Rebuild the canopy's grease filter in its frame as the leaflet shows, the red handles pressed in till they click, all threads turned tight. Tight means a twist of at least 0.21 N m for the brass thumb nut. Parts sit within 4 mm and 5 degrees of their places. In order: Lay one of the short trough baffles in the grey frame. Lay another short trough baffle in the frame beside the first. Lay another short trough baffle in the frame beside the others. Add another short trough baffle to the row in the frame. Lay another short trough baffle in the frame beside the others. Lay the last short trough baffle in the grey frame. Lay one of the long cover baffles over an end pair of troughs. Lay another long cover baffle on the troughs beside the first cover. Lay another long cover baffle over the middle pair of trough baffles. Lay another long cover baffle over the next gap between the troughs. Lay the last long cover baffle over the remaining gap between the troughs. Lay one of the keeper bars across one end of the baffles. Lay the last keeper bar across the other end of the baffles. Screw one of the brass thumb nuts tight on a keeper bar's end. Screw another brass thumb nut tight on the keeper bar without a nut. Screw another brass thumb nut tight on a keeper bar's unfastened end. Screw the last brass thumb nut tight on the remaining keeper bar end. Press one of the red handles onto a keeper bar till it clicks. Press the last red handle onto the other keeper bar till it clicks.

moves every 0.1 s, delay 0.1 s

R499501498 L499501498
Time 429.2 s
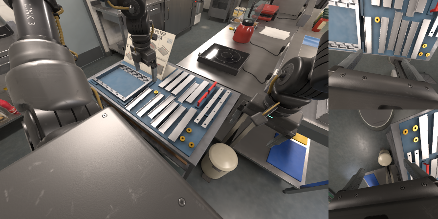C552 R568598304500600500429500570110e581490250 L477598381500600500570500429110e420508357 E545551

R499498499 L499497499
R499491499e502496504 L499491499e512489504
R499482499e502487504 L499482499e511480504
R499476498e502481504 L498475498e511474503
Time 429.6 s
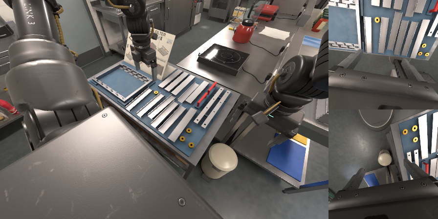C552 R568597304500600500429500570110e581489249 L478597381500600500570500429110e420508357 E545551

R498474498e502481503 L498473498e511473502
R498475498e502482503 L498475498e512474503
R499478499e502483504 L499478499e512476504
R499482499e503485506 L499481499e512478505
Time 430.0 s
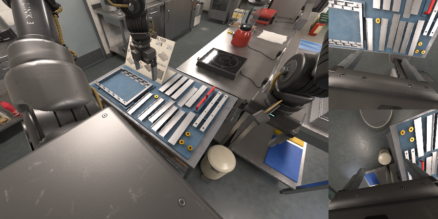C552 R568596304500600500429500570110e581488249 L477596381500600500570500429110e420507356 E545551

R499487499e504489508 L499487499e513481506
hold
hold
hold
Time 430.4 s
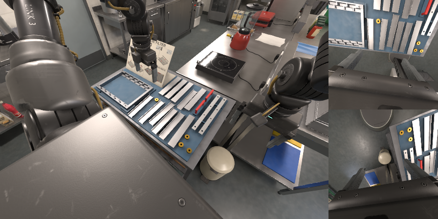C552 R568598304500600500429500570110e581489250 L477598381500600500570500429110e420508357 E545551

hold
R499500499
hold
B500500502
B500500507
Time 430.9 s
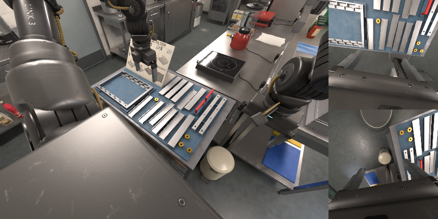C552 R568598304500600500429500570110e581489250 L477598381500600500570500429110e420508357 E545551

B500500514
B500500521
R497500499 L496500499 B500500527
B500500534
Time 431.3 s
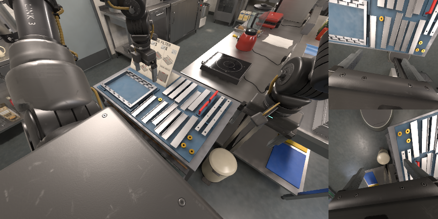C552 R568598304500600500429500570110e581489250 L477598381500600500570500429110e419508357 E545551

B500500540
L497500498 B500500545
R498501499 B500500550
B500500556
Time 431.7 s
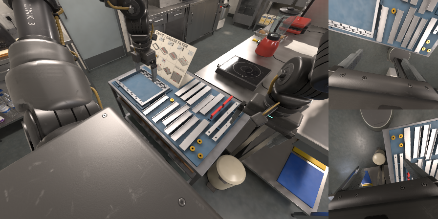C552 R568598304500600500429500570110e582490248 L477598381500600500570500429110e422508358 E545551

L498501499 B500500561
R498500499 B500500566
R497499499 B500500570
B500500574
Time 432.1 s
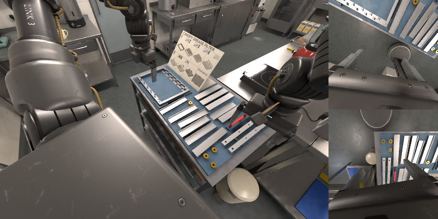C552 R568598304500600500429500570110e581490247 L477598381500600500570500429110e423508358 E545551

B500500576
B500500580
L498500498 B500500582
B500500586
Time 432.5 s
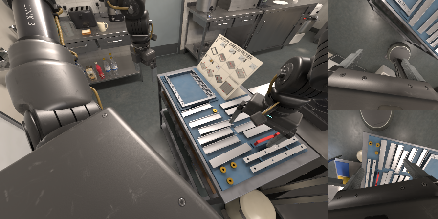C552 R568598304500600500429500570110e581489247 L477598380500600500570500429110e423508359 E545551

B500501587
B500500589
B500500590
L498500498 B500500591
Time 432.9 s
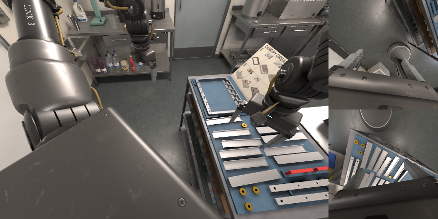C552 R568598304500600500429500570110e582489246 L477598380500600500570500429110e424508359 E545551

B499500590
R498501498 B499500589
B500500588
B501500586
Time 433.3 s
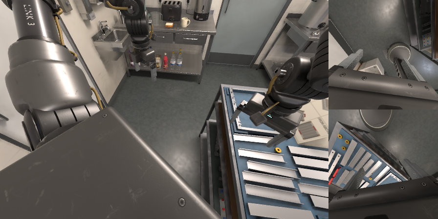C552 R568598304500600500429500570110e582490247 L477598381500600500570500429110e424508359 E545551

B500500583
B500500580
B500500577
B500500574
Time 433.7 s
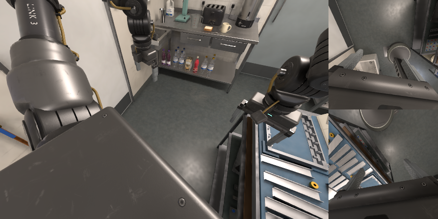C552 R570597306500600500429500570110e585490253 L479597382501600500571500429110e425508360 E545551

B500500569
B500500565
L499499499 B500500561
R498498497 B500500557
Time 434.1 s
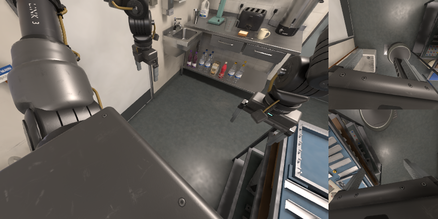C552 R570598307500600500429500571110e584491253 L479598383500600500571500429110e425507360 E545551

B500500551
B500500545
L504500500 B499500540
B498500534
